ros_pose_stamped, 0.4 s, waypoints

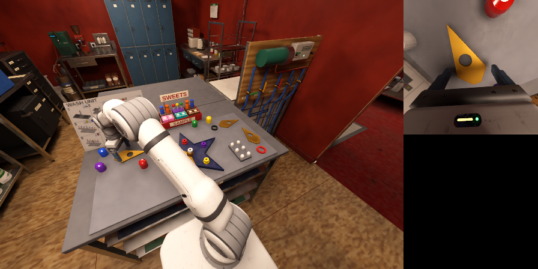R 640 294 936, 0 0 -100, -89 46 0, 98. Base. Camera -1 114 1529, 66 -32 -68, -44 -90 0
pose: {position: {x: 0.6402, y: 0.2939, z: 0.9362}, orientation: {x: 0.518, y: -0.855, z: 0.000, w: 0.002}}
gripper: {position: 0.0977}
base: {forward: 0.0000, left: 0.0000, turn_left: 0.000}

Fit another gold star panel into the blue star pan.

pose: {position: {x: 0.6426, y: 0.2984, z: 0.9224}, orientation: {x: 0.521, y: -0.853, z: -0.002, w: -0.002}}
base: {forward: 0.0002, left: 0.0000, turn_left: 0.000}
